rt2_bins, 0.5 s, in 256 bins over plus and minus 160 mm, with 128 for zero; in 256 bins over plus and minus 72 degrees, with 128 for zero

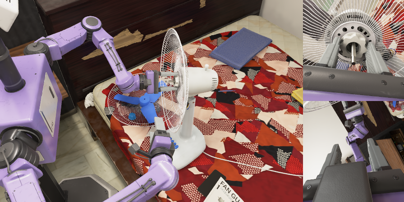R 499 -158 563, 3 98 -21, -32 -19 -93, 56. L 618 156 466, 99 1 -15, -12 -52 -85, 53. Base. Camera 453 -767 1361, 4 68 -73, 99 -13 -6

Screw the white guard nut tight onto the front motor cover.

0 128 128 128 128 128 128 103 128 128 128 229 136 115 119 128 128 128
